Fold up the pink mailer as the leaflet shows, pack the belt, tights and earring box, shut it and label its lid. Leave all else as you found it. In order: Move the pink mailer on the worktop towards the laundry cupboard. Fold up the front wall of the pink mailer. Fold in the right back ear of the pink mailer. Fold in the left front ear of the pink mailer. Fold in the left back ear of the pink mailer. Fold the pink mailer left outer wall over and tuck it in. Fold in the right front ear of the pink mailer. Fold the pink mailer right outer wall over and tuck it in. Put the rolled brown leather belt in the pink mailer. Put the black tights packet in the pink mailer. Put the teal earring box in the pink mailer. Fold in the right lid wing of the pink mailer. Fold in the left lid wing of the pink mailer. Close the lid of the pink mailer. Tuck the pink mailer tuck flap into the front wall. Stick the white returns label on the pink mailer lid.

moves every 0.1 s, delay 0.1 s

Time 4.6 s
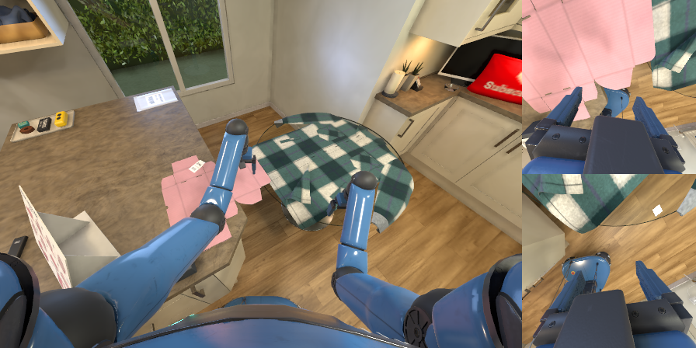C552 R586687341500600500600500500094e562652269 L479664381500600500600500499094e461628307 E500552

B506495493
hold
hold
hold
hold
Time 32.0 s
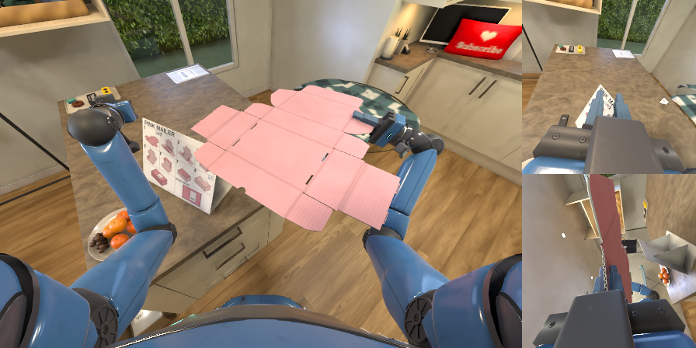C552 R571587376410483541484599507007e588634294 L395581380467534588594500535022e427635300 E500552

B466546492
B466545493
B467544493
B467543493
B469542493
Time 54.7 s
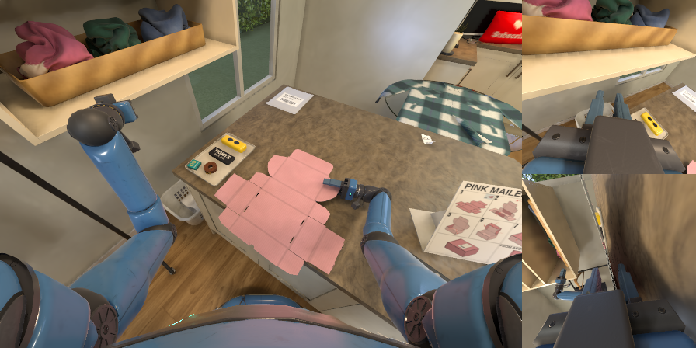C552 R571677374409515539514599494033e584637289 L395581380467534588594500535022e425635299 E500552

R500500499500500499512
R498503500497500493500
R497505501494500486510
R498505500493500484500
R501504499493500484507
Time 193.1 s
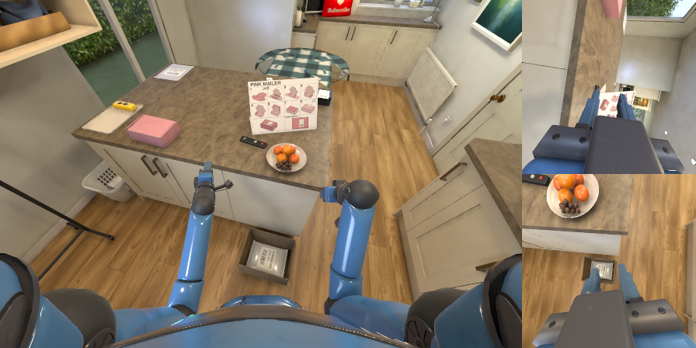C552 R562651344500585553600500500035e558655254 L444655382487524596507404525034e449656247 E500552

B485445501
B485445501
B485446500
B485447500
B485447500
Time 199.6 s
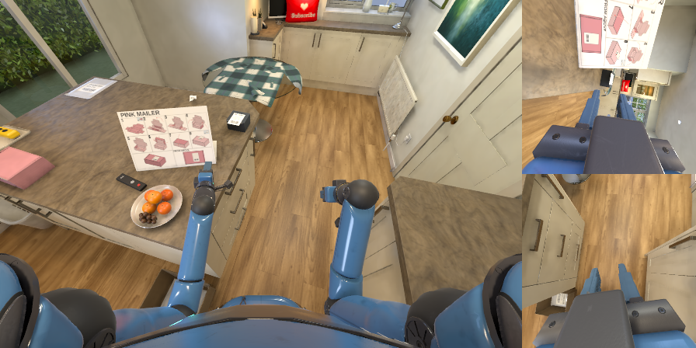C552 R562651344500585553600500500035e555655257 L444655382487524596507404526034e446656250 E500552

B541487501
B540487500
B540487500
B539487500
B538488500
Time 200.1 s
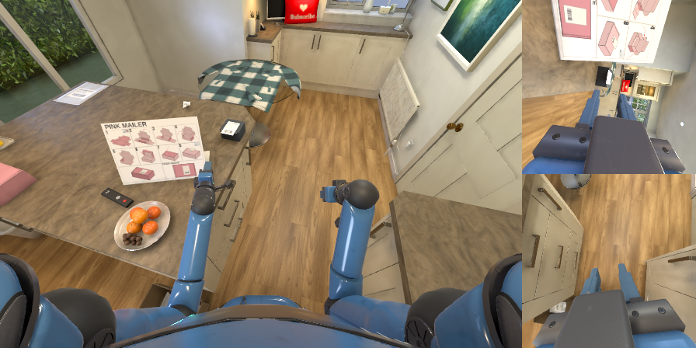C552 R562651344500585553600500500035e555655257 L444655382487524596507404526034e446656250 E500552

B538488500
B537488500
B535489500
B534490500
B533489500
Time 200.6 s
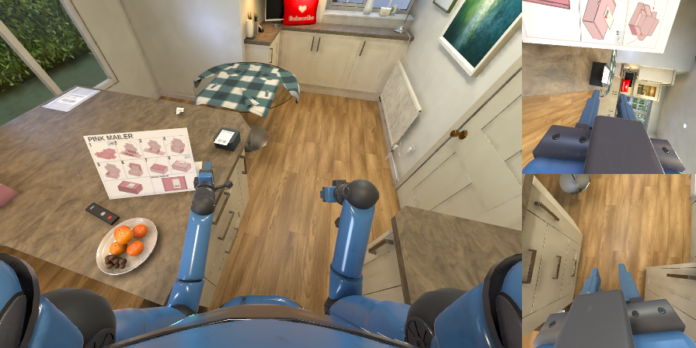C552 R562651343500585553600500500035e555655256 L444655382487525596507404526034e446656249 E500552

B532489501
B531490501
B529491500
B528491500
B526492500
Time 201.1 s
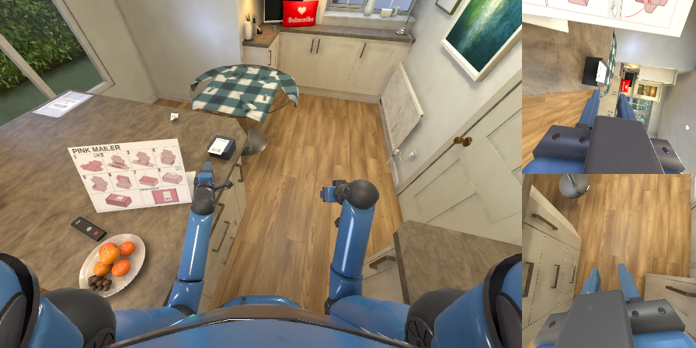C552 R562651343500585553600500500035e555655256 L444655382487525596507404526034e446656249 E500552

B524493500
B522493500
B521493500
B520494500
B518494500
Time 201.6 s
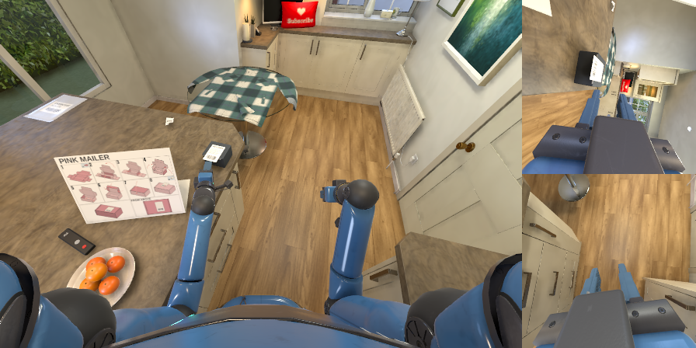C552 R562651344500585553600500500035e555655254 L444655382487524596507404526034e446656248 E500552

B516495500
B513496500
B511496500
B510497500
B508498500
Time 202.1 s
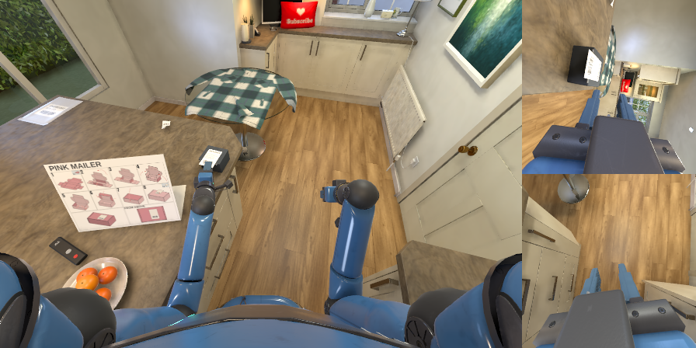C552 R562651343500585553600500500035e555655255 L444655382487525596507404526034e446656248 E500552

B506498500
B504498500
hold
hold
hold
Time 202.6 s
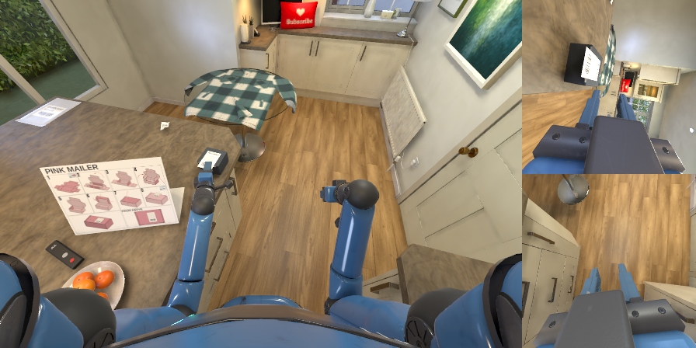C552 R562651343500585553600500500035e554655254 L444655382487525596507404526034e445656247 E500552

L491513504
L483527509500501500500
L481531511500502500500
L482530513500502500500
L485526519
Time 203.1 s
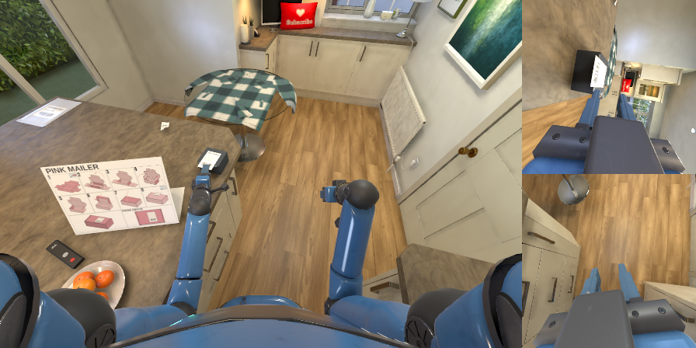C552 R562651343500585553600500500035e555655254 L437666386489524596508404525034e445656251 E500552

L490521524500500500496
L495512522
L498505517500500500500
L498501514
L498501513
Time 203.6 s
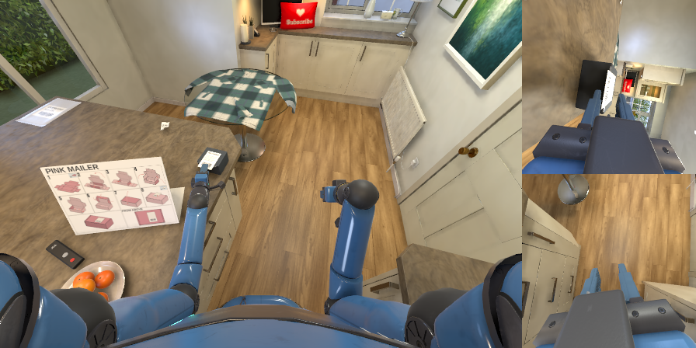C552 R562651343500585553600500500035e555655254 L433674397489524596508403525030e444654262 E500552

L499500508
hold
hold
L501500499500500500470
hold
hold
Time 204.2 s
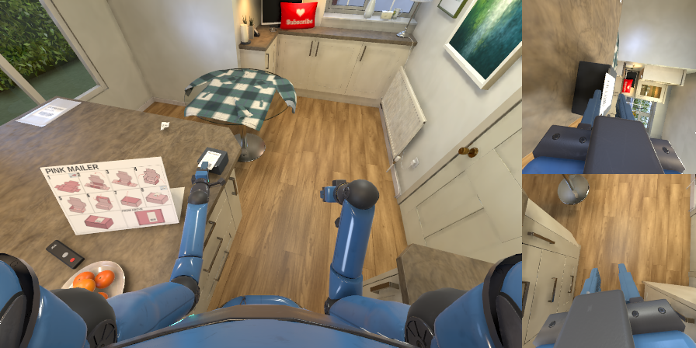C552 R562651344500585553600500500035e555655254 L433674400489524596508404525030e444654264 E500552

hold
hold
hold
hold
hold
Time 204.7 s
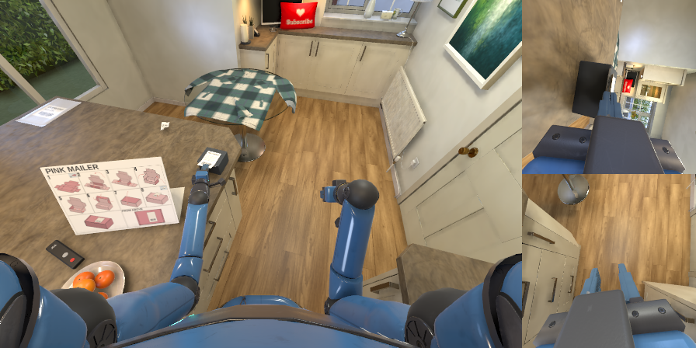C552 R562651344500585553600500500035e555655254 L433674400489524596508404525000e444654264 E500552

L500498500
L499490499
L499479498
L501467494
L503458490501500500500
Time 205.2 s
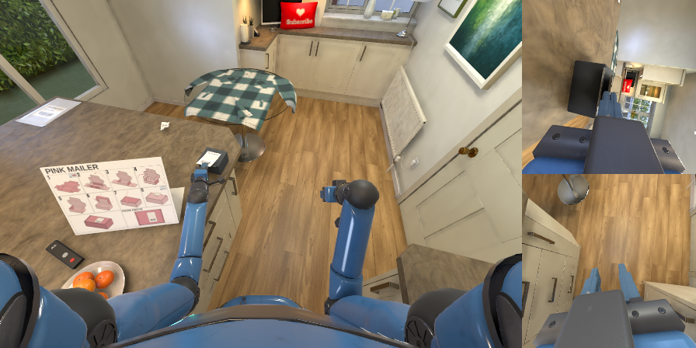C552 R562651343500585553600500500035e555655254 L432668399489524596508404525000e444654262 E500552

L508459483502500500500
L513465475
L517472468501500499500
L520477465
L521480463502500500500
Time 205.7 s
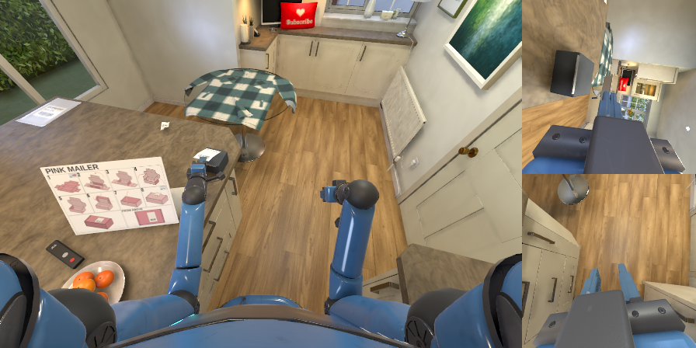C552 R562651344500585553600500500035e555655254 L438650389490523597507403523000e445655254 E500552

L520482465502500500500
L512489478
hold
hold
hold
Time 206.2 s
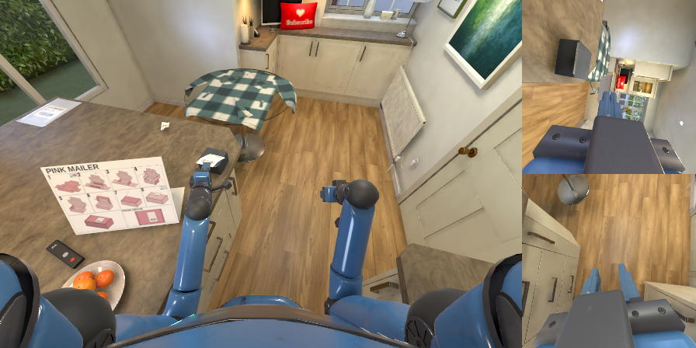C551 R562651344500585553600500500035e555655255 L445642375489521597507403522000e445656243 E500552

hold
hold
B499500500
B495501500
B490503500
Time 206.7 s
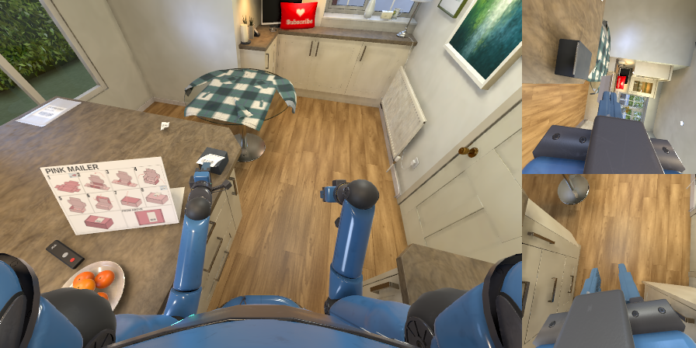C552 R562651343500585553600500500035e554655254 L445643375490521597507403522000e445656242 E500552

B484506500
B479507500
B474508500
B469510500
B464512500
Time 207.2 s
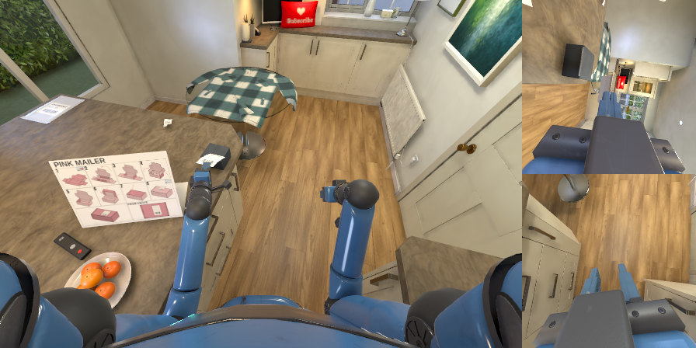C552 R562651343500585553600500500035e554655252 L445643375490521597507403522000e445656240 E500552

B460513500
B456514500
B452516499
B448517499
B444518500
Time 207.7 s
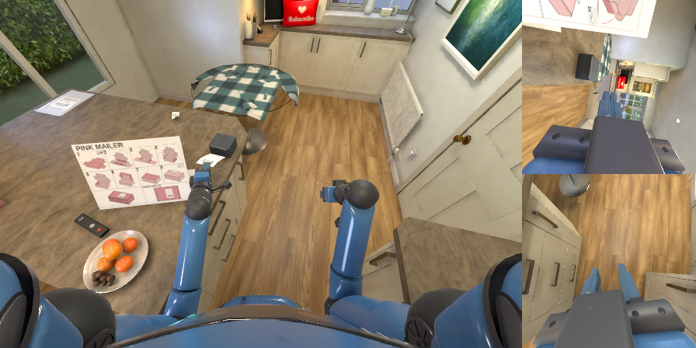C552 R562651343500585553600500500035e554655251 L445643375490521597507403522000e444656239 E500552

B441519500
B438520500
B436520500
B434521500
B433522499
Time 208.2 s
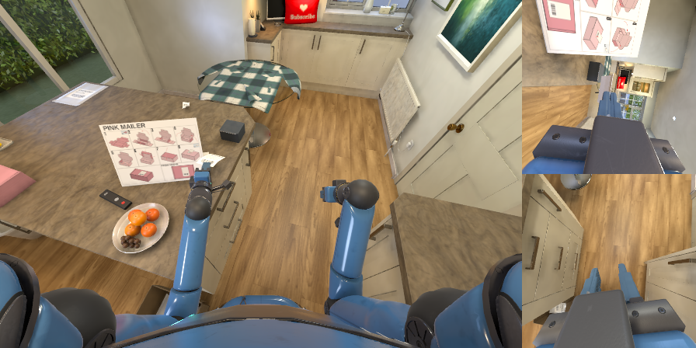C552 R562651343500585553600500500035e553655251 L445643375490521597507403522000e444656239 E500552

B432522499
B431522500
B430523500
B430523500
B431522500
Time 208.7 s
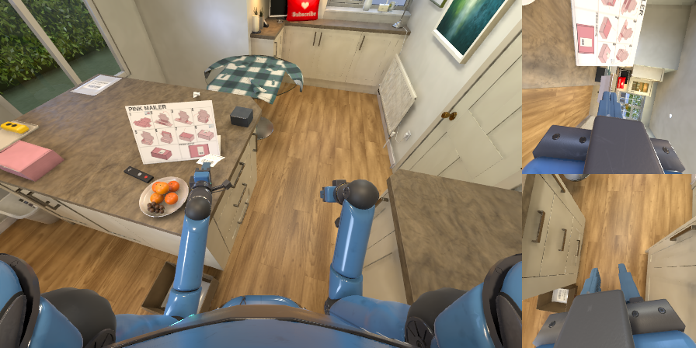C552 R562651344500585553600500500035e553655251 L445643375490521597507403522000e444656239 E500552

B432522500
B434521500
B435521500
B437520499
B440520499
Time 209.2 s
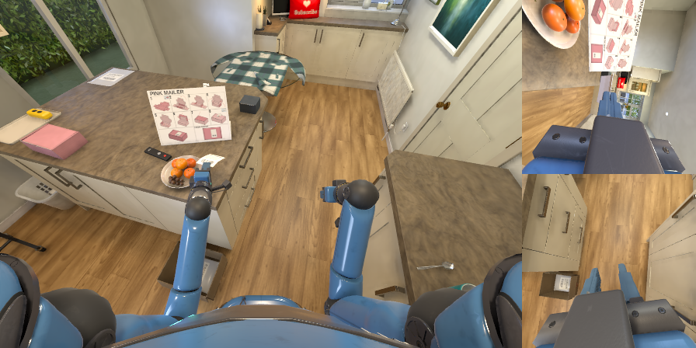C552 R562651344500585553600500500035e554655251 L445643375490521597507403522000e444656239 E500552

B443519500
B446517500
B449516500
B453515500
B458514500
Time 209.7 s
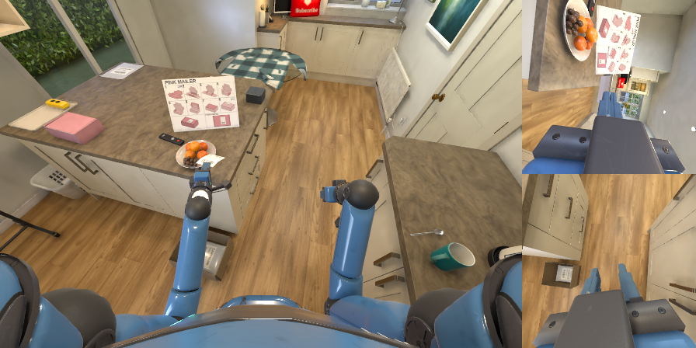C551 R562651344500585553600500500035e554655252 L445643375490521597507403521000e445656240 E500552

B462512500
B467511500
B472509500
B477507500
B482506500
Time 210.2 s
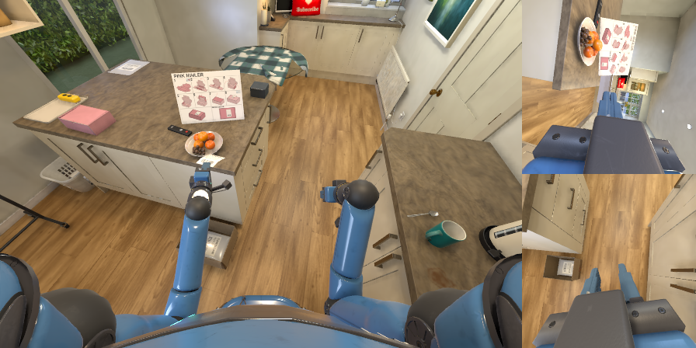C551 R562650344500585553600500500035e555655254 L446643375490521597507403521000e445656242 E500552

B487504500
B492502500
B497501500
B501504499
B503508500
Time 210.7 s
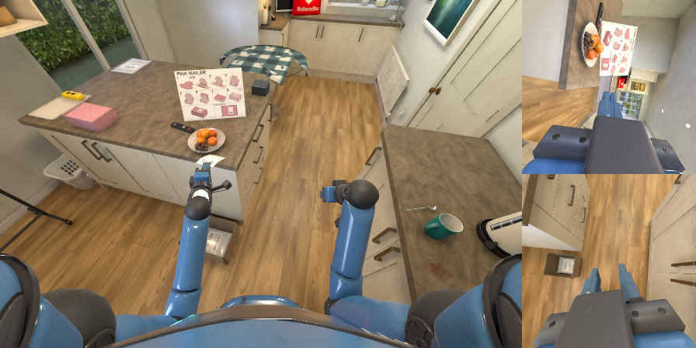C551 R562651344500585553600500500035e554655255 L445642375490521597507403521000e445656243 E500552

B504513500
B505518500
B506523500
B508528500
B509532500
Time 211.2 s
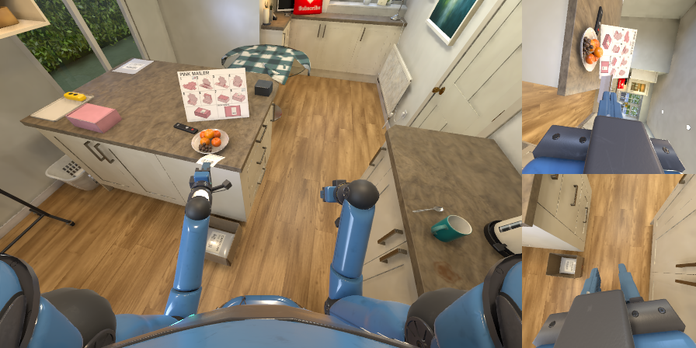C551 R562651344500585553600500500035e553655255 L445643375489521597507403522000e443656243 E500552

B510537500
B512541500
B513545499
B514548499
B515552500
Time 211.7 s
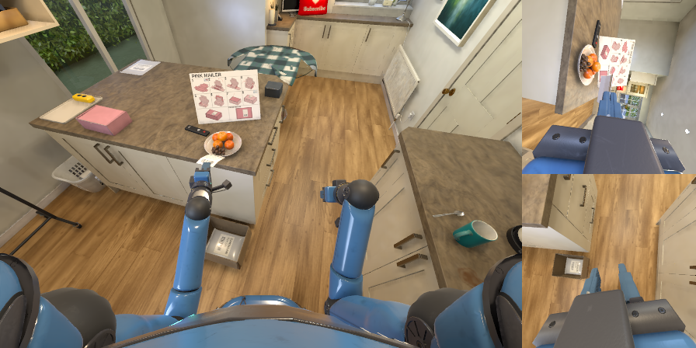C552 R562651344500585553600500500035e551655255 L445643375490521597507403522000e442656243 E500552

B516555500
B516558500
B517561500
B518564500
B519566499
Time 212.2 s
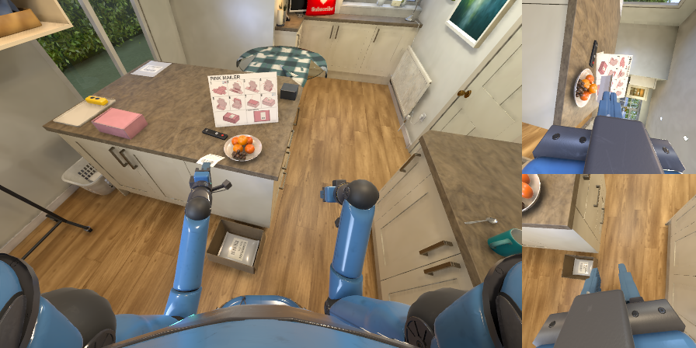C552 R562651344500585553600500500035e551655256 L445643375490521597507403522000e441656244 E500552

B519567499
B519568500
B519570500
B520571500
B520571500
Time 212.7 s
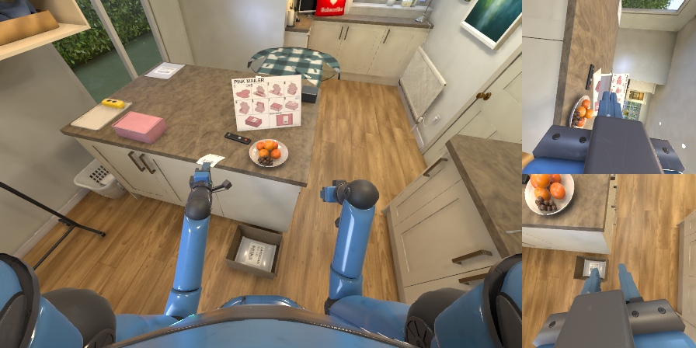C552 R562651344500585553600500500035e550655256 L445643375490521597507403522000e441656244 E500552

B520571500
L500500500 B520571499
B520570499
B520568500
B519567500
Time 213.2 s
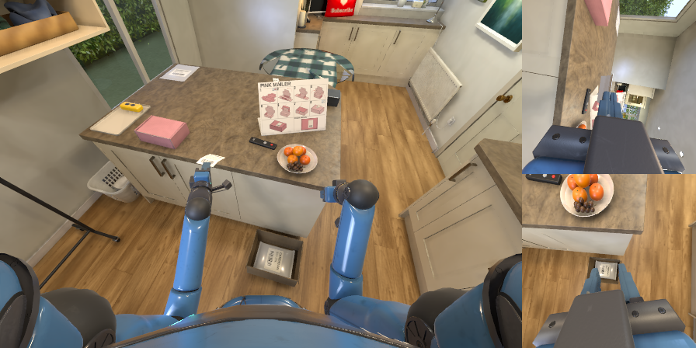C552 R562651344500585553600500500035e551655255 L446643375490521597507403522000e442656243 E500552

B518566500
B518564500
B518561500
B517558499
B515555499
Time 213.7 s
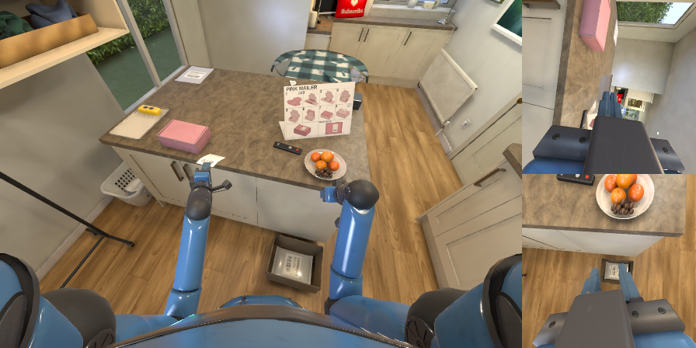C552 R563651344500585553600500500035e555655255 L446643375490521597507403522000e446656243 E500552

B514552500
B514549500
B513544500
B511540500
B510536500
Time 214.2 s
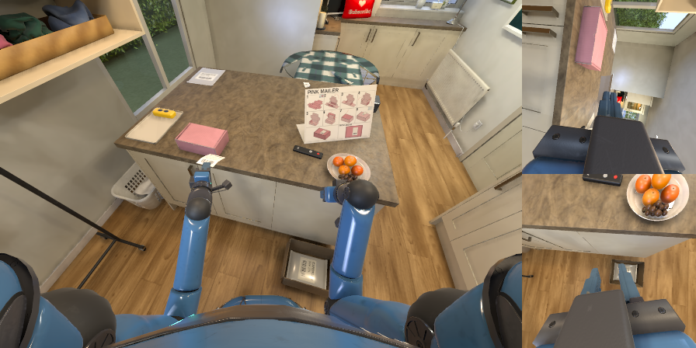C552 R563651344500585553600500500035e553655255 L446643375490521597507403522000e444656243 E500552

B509532500
B508528500
B506523500
B505518499
B504513500
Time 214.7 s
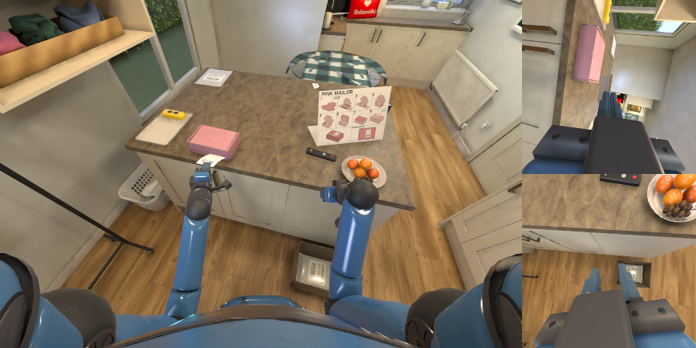C552 R563651343500585553600500500035e555655254 L446643375490521597507403522000e445656242 E500552

B503508500
hold
B502502500
B506504500
B512507500
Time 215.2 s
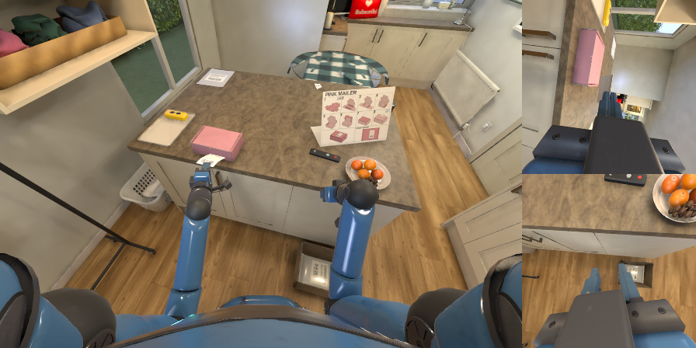C552 R562651344500585553600500500035e555655255 L445643375490521597507403522000e445656242 E500552

B517511500
B521514500
B525516500
B529518500
B532520500
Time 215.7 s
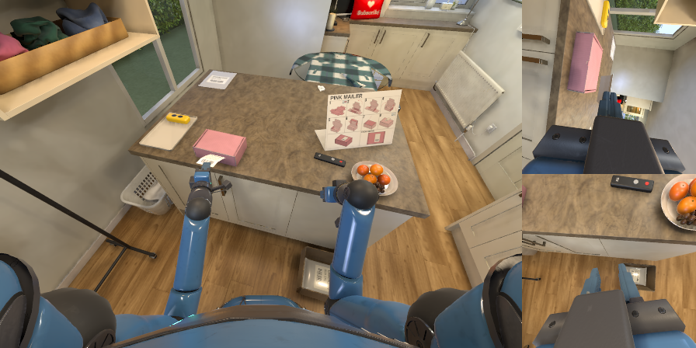C552 R562651344500585553600500500035e555655254 L446643375490521597507403522000e446656242 E500552

B534522500
B536523500
B538524500
B539525500
B540525500
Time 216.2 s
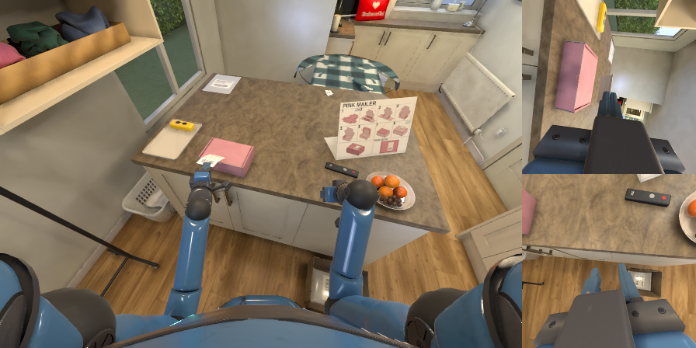C551 R562651344500585553600500500035e555655255 L445643375490521597507403522000e445656243 E500552

B539525501
B538524501
B536523500
B535522500
B532520500
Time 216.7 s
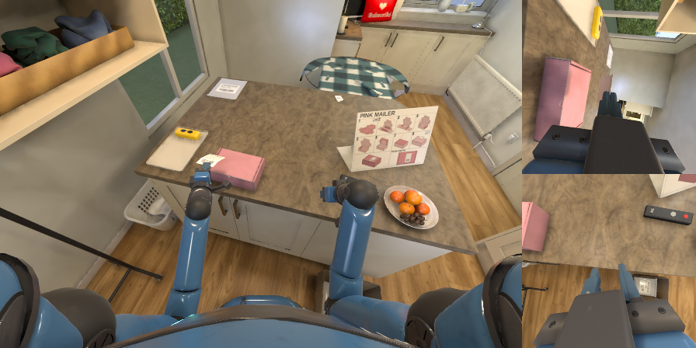C552 R562651343500585553600500500035e554655256 L446643375490521597507403522000e444656244 E500552

B529518500
B524516500
B521513500
B516510500
B512508500
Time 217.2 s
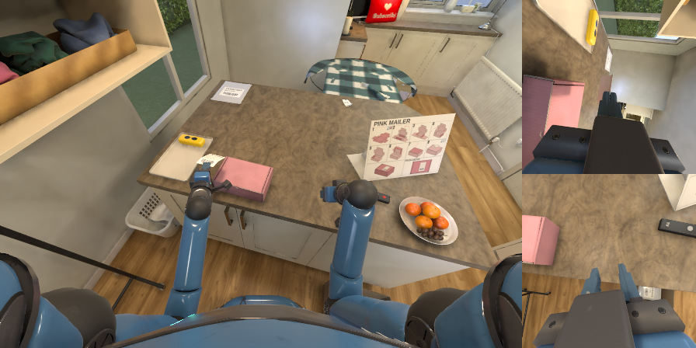C552 R563651343500585553600500500035e555655255 L446643375490521597507403522000e445656243 E500552

B507505500
hold
hold
hold
hold
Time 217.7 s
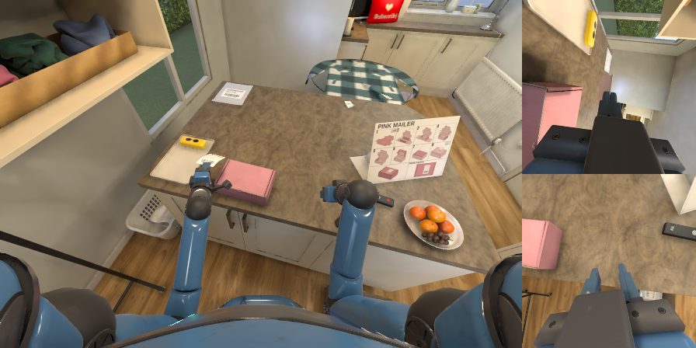C552 R562651344500585553600500500035e555655254 L445643375490521597507403522000e445656242 E500552

hold
hold
R483502515496500500497 L515505500
R466504528493500500500 L532508498
R460504533492500500500 L538510498501501500500
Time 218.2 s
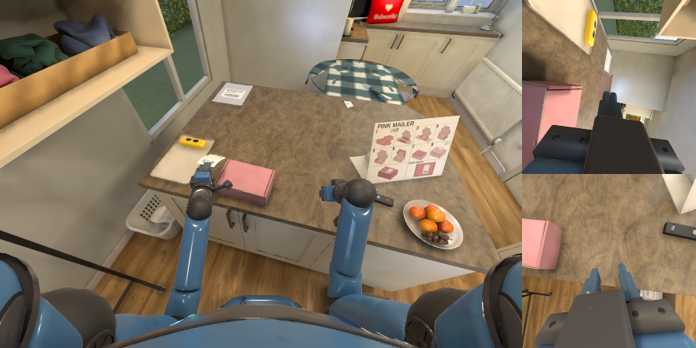C551 R557651348500587550600500499034e554654263 L450644375489521597507403522000e445656243 E500552

R461504533492500500500 L537511498
R461504533492500500500 L537512498
R460503533492500501500 L537511498500501499500
R460503532492499501500 L536513498
R461504532492499500500 L534517497
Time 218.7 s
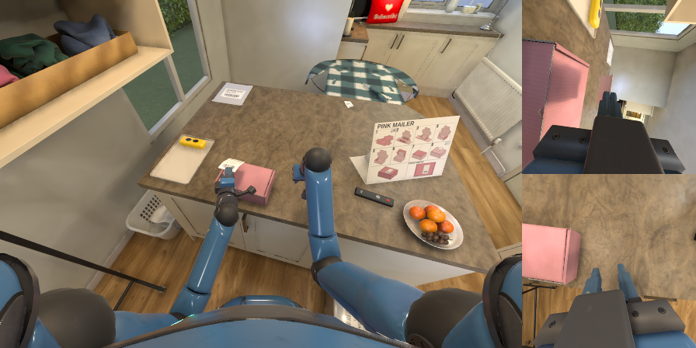C552 R536654366500594535600500499032e545646284 L471650373491520598507402521000e446656245 E500552

R461504533492500500500 L533521497501501500500
R464503530493500501500 L529521498
R477502518 L517514499
R493500506
R500499500500500500500
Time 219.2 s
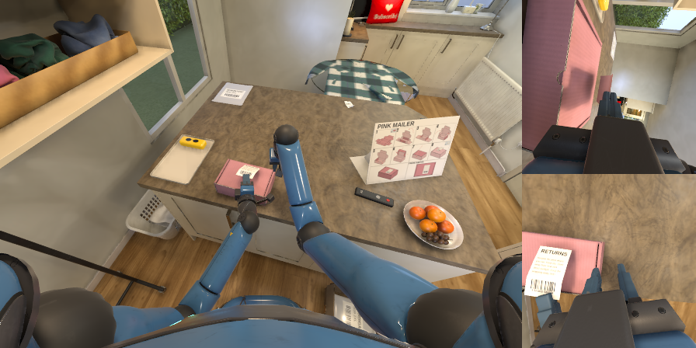C552 R519656380500597524600500500032e538636297 L484659372491519598507402520000e448656247 E500552

hold
hold
hold
L500500501
L500500501
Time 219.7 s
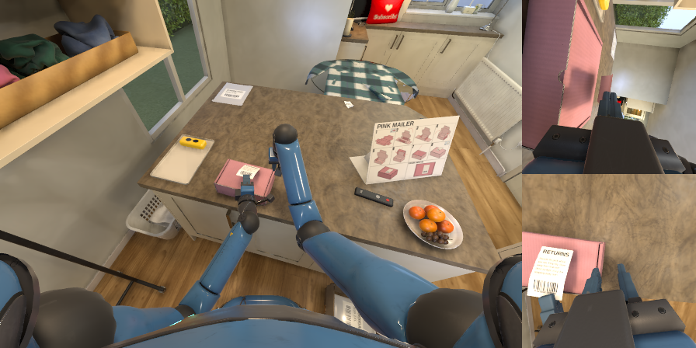C552 R519656380500597524600500500032e538636298 L484659372492519598507402520000e448656247 E500552

R501500500 L500500501
hold
hold
hold
R480506510 L501510501
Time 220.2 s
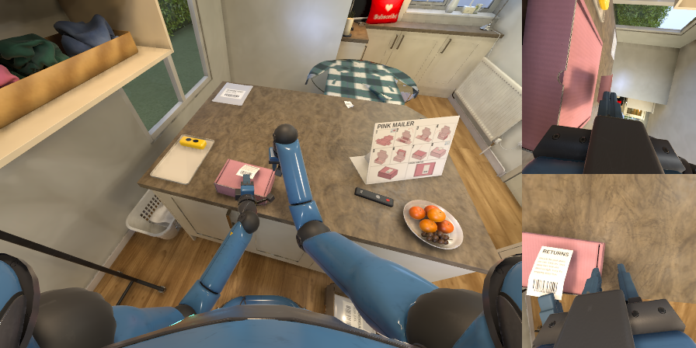C552 R519656380500597524600500500032e538636298 L484659373492519598507402520000e448656247 E500552

R461513520 L502520502500499499500
R453514524500499500500 L501522501
R453515523 L499518498500500500500
R454519517 L499515497
R458524510 L500513497
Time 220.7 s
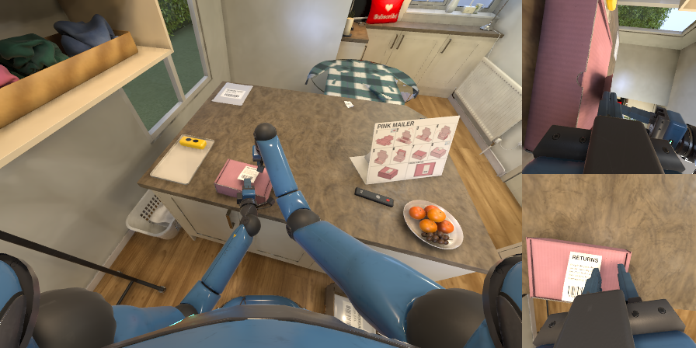C552 R499663390501597523600499500032e527625305 L485669372491519598506402520000e448656247 E500552

R474523504 L501508497
R491520500
R499517499
R501514500 L500500500
R500508500
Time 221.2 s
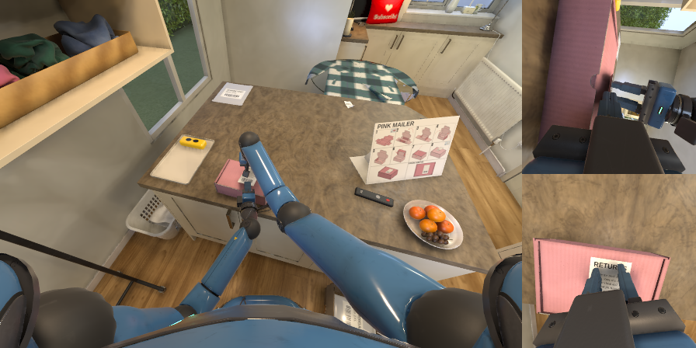C552 R489674392500597524600500500032e523623306 L485672372491519598506402520000e448656247 E500552

hold
hold
L500500500500500500513
hold
hold
hold
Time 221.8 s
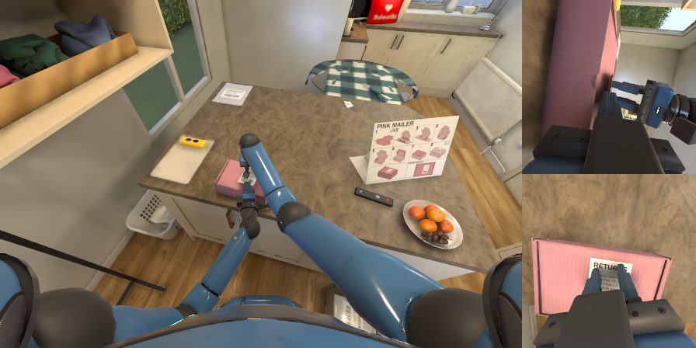C551 R489674393500597524600500501032e523623307 L484672373491519598506402520000e447656248 E500552

hold
R500506500500500500500
L497500493498500500500
L493498481497500501500
L489496469496500501500
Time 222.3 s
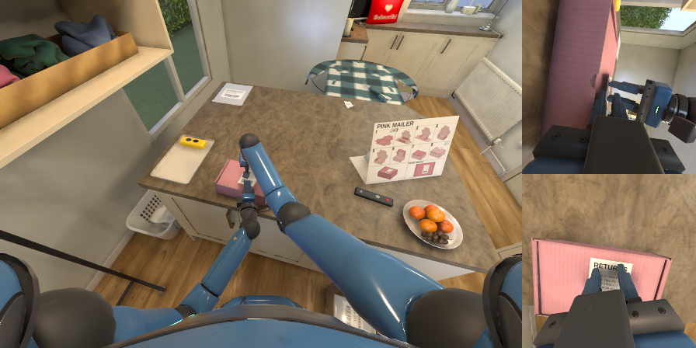C551 R489674393500597524600500501032e523623307 L484671371491520598506402521013e447656246 E500552

L487495460495501501500
L483493463496501501500
L480492475
L477491483
L477491485
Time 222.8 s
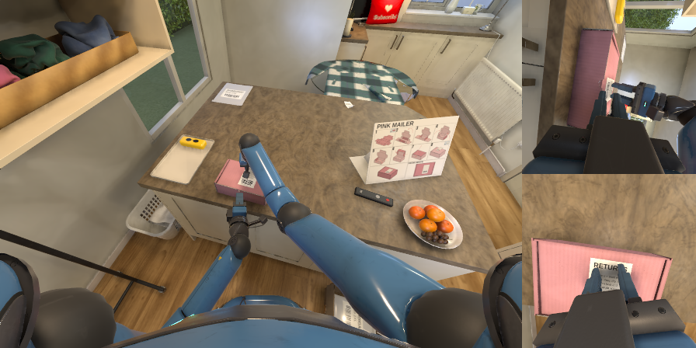C551 R489674393500597525600500501032e523623307 L475668352492526596508404527013e435654228 E500552

L482493489
L491497496
hold
hold
hold
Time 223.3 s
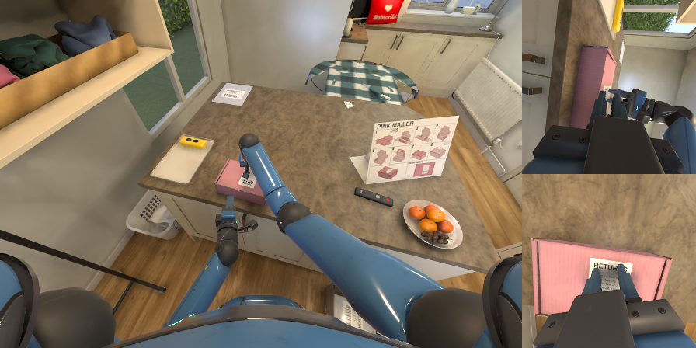C551 R489674393500597525600500501032e523623307 L469665348492526596508404527013e433653223 E500552

hold
R499499496 L484496506500500500517
R497494490 L468491511
R494493482 L461489512
R493498475 L462488511
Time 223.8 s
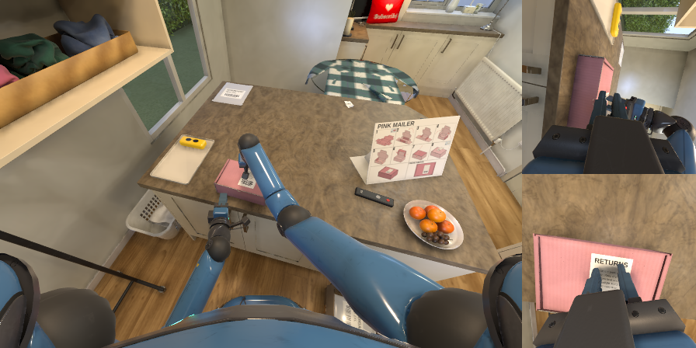C552 R488673387500597524600500500032e523627302 L458662351492526596508404527019e437652219 E500552

R495506482 L462487510
R498512494 L462487511
R500509500 L462489512
R500505500 L465490512
R499499496 L479494509
